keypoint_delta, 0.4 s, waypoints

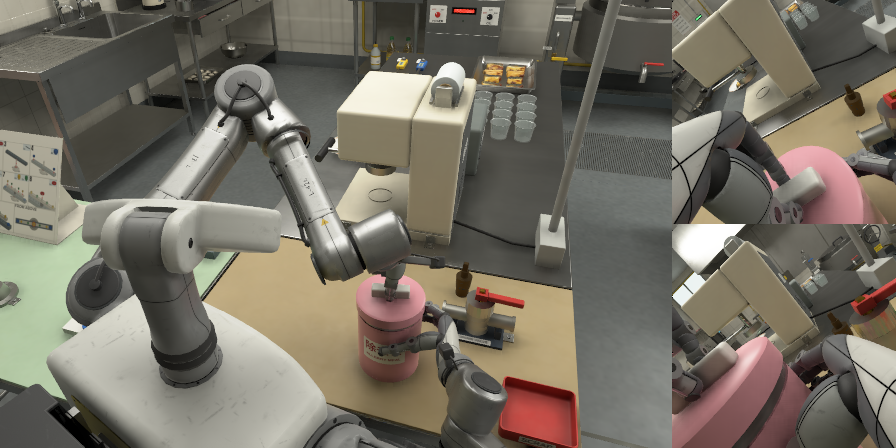R 103 743 685, -78 26 57, 59 0 80, 104, tips 7 -26 126, 25 103 136, 7 102 136, -11 101 132. L 78 653 687, 0 100 2, -11 2 -99, 7, tips 16 -34 134, 17 -65 135, 7 -49 68, -11 -47 60. Base. Camera 854, -2 59 81, 100 4 0

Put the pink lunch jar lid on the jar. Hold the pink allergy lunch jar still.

R499500500504500504497499496t493519505i499475501m499480499r500495500 L499503500499499508503500493t503465485i507534483m500500501r500501500 B500500500
